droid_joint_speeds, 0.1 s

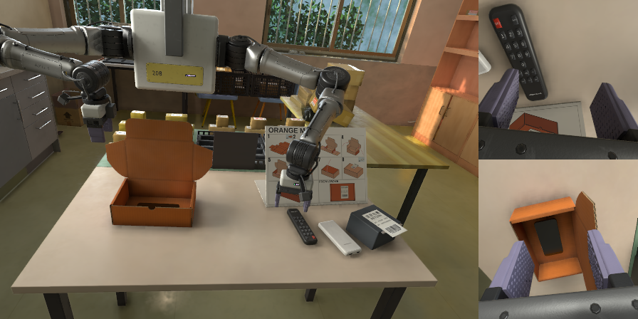R joints 93 50 -104 131 90 -81 -8, 364 -187 1069, -10 0 -100, -99 2 10, 60. L joints 76 63 -105 96 80 -63 24, 480 406 912, 0 -1 -100, -22 -98 1, 79. Torso joints 434. Base. Camera 1216 137 1436, -88 11 -45, 7 99 9

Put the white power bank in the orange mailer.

[0.01, 0.00, 0.01, 0.00, 0.02, -0.01, 0.00, 0.36, 0.22, 0.10, -0.27, -0.56, 0.42, 0.16, 0.02, 0.16, -0.007, 0.000, 0.000, 0.00]
